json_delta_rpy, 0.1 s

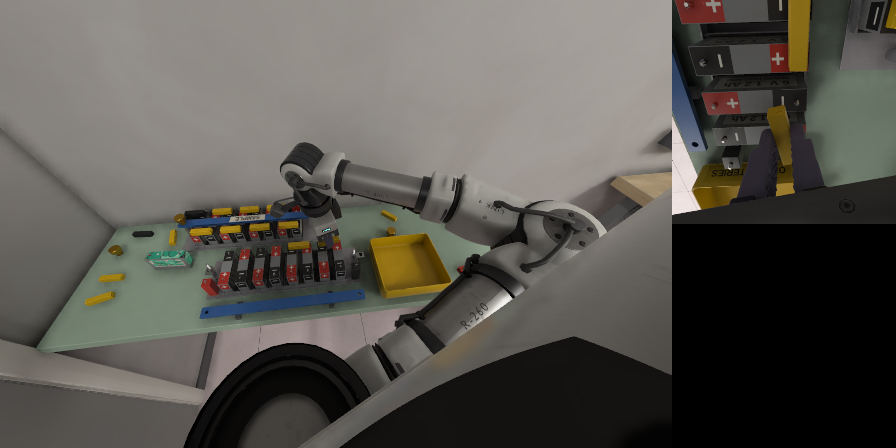R 555 -181 96, -3 -17 -99, 99 -16 -1, 13. Base. Head -28 48. Camera 240 -37 544, 59 -31 -75, -47 -88 0

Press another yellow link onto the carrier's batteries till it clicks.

{"arm": {"position": {"x": -10.2, "y": 13.4, "z": 0.8}, "rotation": {"roll": -0.2, "pitch": -0.1, "yaw": -2.5}, "grip": 0.00}}
